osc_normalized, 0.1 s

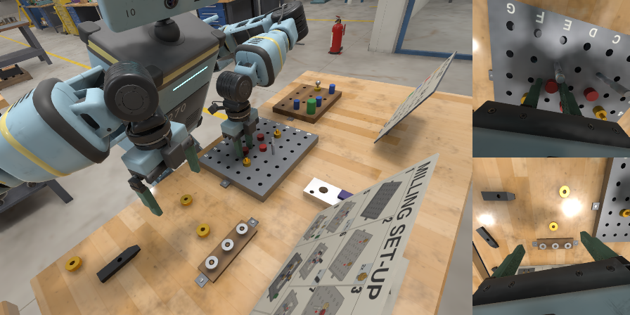R 382 -336 172, 0 0 -100, -1 100 0, 110. L 365 -53 43, 0 1 -100, 19 98 1, 36. Base. Camera 691 -524 508, -46 60 -65, 85 50 -15

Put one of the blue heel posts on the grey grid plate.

[0.000, 0.000, 0.000, 0.000, 0.000, 0.000, -1.00, 0.002, 0.017, 0.090, 0.000, 0.000, 0.000, 0.35, 0.000, 0.000, 0.000]
